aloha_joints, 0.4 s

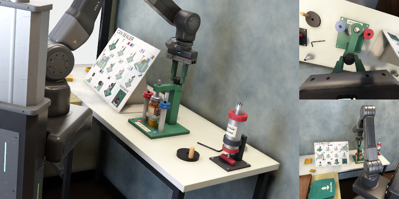R joints 44 35 85 0 59 -18, 371 -389 202, 0 0 -100, 43 90 0, 32. Torso joints 494. Base. Camera -1194 -546 642, 93 15 -33, 21 -97 14
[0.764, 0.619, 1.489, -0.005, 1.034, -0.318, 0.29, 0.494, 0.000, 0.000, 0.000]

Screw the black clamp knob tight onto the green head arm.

[0.765, 0.616, 1.495, -0.006, 1.024, 0.616, 0.01, 0.494, 0.000, 0.000, 0.000]
